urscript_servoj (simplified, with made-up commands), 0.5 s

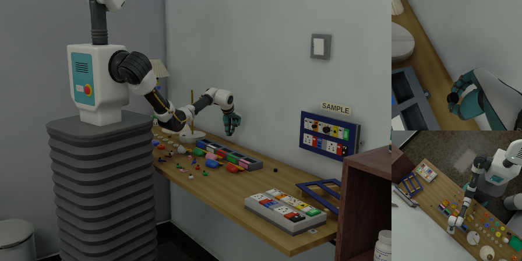R joints 37 -7 70 3 -71 -14, 635 -144 91, 0 0 -100, 96 28 0, 20, tips 16 29 124, 24 63 126, 6 63 125, -10 41 58, -21 40 52. Torso joints 437. Base. Camera -1015 -1425 682, 71 65 -27, 67 -74 -1
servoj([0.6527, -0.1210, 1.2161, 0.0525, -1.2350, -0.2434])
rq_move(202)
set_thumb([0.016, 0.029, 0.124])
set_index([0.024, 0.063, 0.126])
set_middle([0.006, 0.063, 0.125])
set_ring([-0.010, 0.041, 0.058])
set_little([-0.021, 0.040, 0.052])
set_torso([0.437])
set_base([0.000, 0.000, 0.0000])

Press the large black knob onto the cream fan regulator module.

servoj([0.5795, -0.0383, 1.3584, 0.1516, -1.3178, -0.2952])
rq_move(241)
set_thumb([0.017, 0.043, 0.120])
set_index([0.023, 0.057, 0.123])
set_middle([0.006, 0.057, 0.122])
set_ring([-0.011, 0.042, 0.056])
set_little([-0.021, 0.041, 0.052])
set_base([0.000, 0.000, 0.0002])
